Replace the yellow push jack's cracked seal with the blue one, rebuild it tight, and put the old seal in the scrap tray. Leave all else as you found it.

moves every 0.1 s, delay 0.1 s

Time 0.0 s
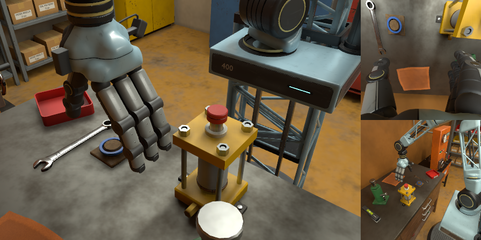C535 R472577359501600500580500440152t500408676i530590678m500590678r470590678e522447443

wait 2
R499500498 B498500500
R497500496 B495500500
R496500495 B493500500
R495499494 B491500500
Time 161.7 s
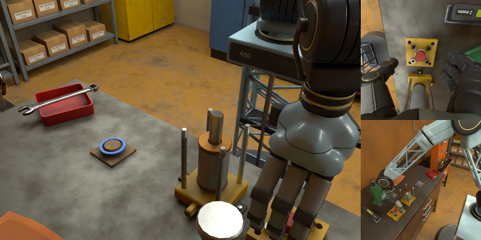C535 R546598339501600500439501421116t500430676i530569678m500569678r470569678e550457430

R500493500
R500485500e498496508
R500476500
R499473501
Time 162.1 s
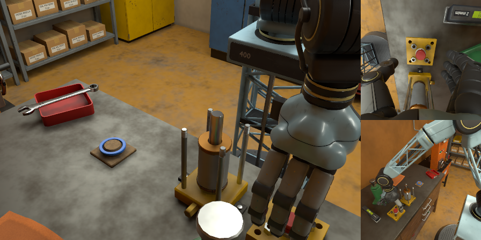C535 R546594339501600500439501421116t500430676i530569678m500569678r470569678e550456432

R495472504
R491473508
R486472510
R486471511
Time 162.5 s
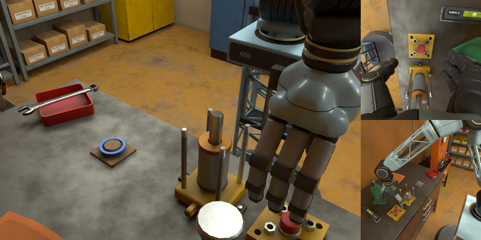C535 R544582341501600500439501421116t500430676i530569678m500569678r470569678e551453438

R488476509
R492483507
R496492503
hold
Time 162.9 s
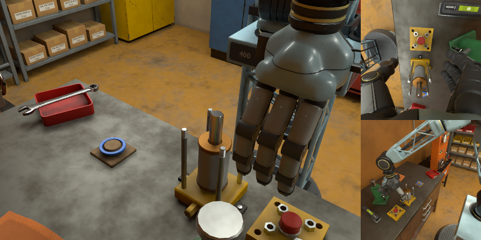C535 R539574344501600500439501421116t500430676i530569678m500569678r470569678e552449445

hold
hold
Rt500498500i500503500m500501500r500503500
Rt500492501i500518498m500506501r500518498
Rt500487501i500537491m500514501r500537491
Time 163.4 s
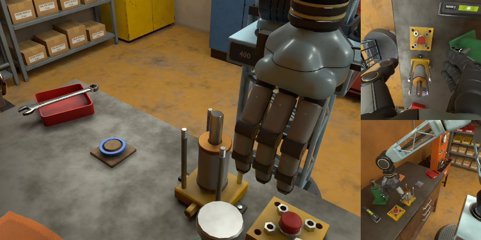C535 R539573344501600500439501421117t500429676i530570678m500569678r470570678e552449445

Rt500485501i500540487m500518500r500540487
Rt500486499i500535483m500514499r500535482
Rt500491499i500521487r500520487
Rt500494499i500512491r500511492
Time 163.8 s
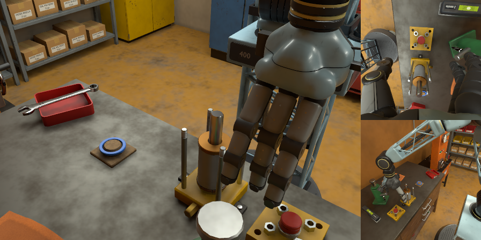C535 R539573344501600500439501421152t500413677i530613666m500588678r470613666e552449445

Rr500506496
hold
R499500501t500504500m500495501
R497500503t500508500m500492501
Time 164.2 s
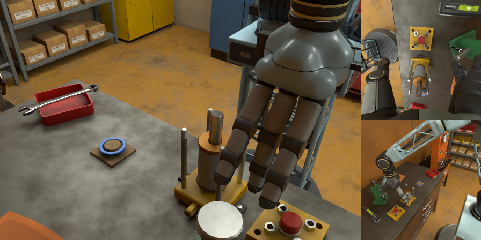C535 R539573344501600500439501421152t500407676i530625657m500590678r470625656e552449445

R494500505t500510499m500489500
R492500506t500510499m500490499
R490501507t500509499m500490499
R489501508t500508500m500490500
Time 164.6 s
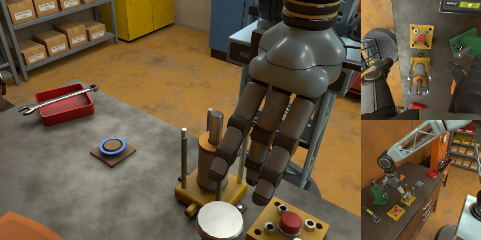C535 R537573346501600500439501421137t500418676i530625657m500578678r470625657e552449447

R487501510t500507500m500490500
R484501512t500507500m500489500
R482501514t500507500m500489500
R481501515t500508500m500489500
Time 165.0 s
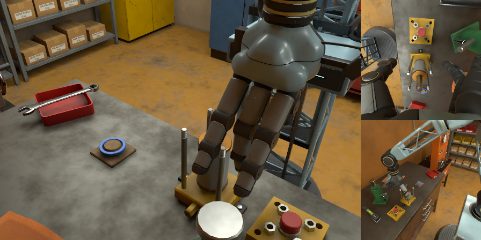C535 R532574350501600500439501421115t500427676i530625657m500566678r470625657e551448449

R481501515t500508500m500489500
R482501514t500508500m500488500
R483501513t500509500m500495500
R485501512t500509500m500495500
